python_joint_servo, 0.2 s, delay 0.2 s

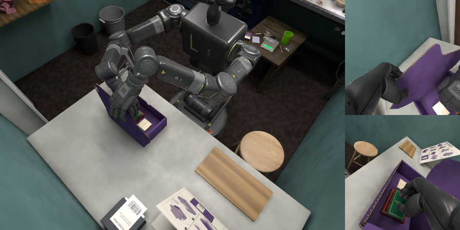R joints 88 23 -60 73 97 -83 -40, 566 -41 922, -1 0 -100, 3 100 0, 15, tips 15 32 124, 21 62 126, 4 62 125, -12 63 122, -27 65 109. L joints 115 10 -66 55 66 -91 33, 657 50 1120, 0 0 -100, -99 16 0, 23, tips 16 -31 122, 21 -68 124, 4 -71 125, -13 -73 122, -28 -76 110. Torso joints 189. Base. Camera 865 449 1804, -39 -32 -86, -67 74 2
right.servo_j([1.543, 0.395, -1.048, 1.280, 1.695, -1.456, -0.702])
right.gripper.move(0.015)
right.move_thumb(0.015, 0.032, 0.124)
right.move_index(0.021, 0.062, 0.126)
right.move_middle(0.004, 0.062, 0.125)
right.move_ring(-0.012, 0.063, 0.122)
right.move_little(-0.027, 0.065, 0.109)
left.servo_j([2.010, 0.172, -1.145, 0.965, 1.151, -1.583, 0.570])
left.gripper.move(0.023)
left.move_thumb(0.016, -0.031, 0.122)
left.move_index(0.021, -0.068, 0.124)
left.move_middle(0.004, -0.071, 0.125)
left.move_ring(-0.013, -0.073, 0.122)
left.move_little(-0.028, -0.076, 0.110)
torso.move(0.189)
base.move(0.000, 0.000, 0.000)

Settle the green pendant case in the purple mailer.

right.servo_j([1.500, 0.400, -1.055, 1.287, 1.675, -1.425, -0.723])
right.move_thumb(0.015, 0.031, 0.124)
right.move_index(0.021, 0.062, 0.125)
left.servo_j([2.009, 0.167, -1.144, 0.952, 1.151, -1.580, 0.563])
left.gripper.move(0.036)
left.move_thumb(0.015, -0.021, 0.124)
left.move_index(0.021, -0.073, 0.125)
left.move_middle(0.004, -0.072, 0.125)
left.move_ring(-0.013, -0.074, 0.122)
